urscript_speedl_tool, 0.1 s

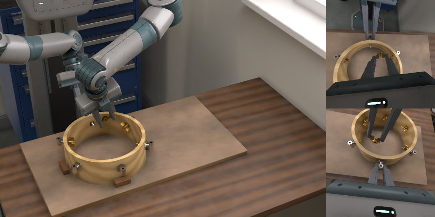R -240 1073 1462, 25 83 -50, -90 0 -44, 15. L -172 1027 1389, 8 91 41, 82 -29 49, 35. Camera 1152, 0 58 82, 100 -1 0

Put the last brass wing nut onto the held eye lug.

speedl(in_tool([0.000, 0.000, 0.000, 0.00, 0.00, 0.00]), a=5) # right
rq_move(255) # right
speedl(in_tool([-0.030, -0.084, 0.057, -0.05, 0.56, 0.12]), a=5) # left
rq_move(205) # left
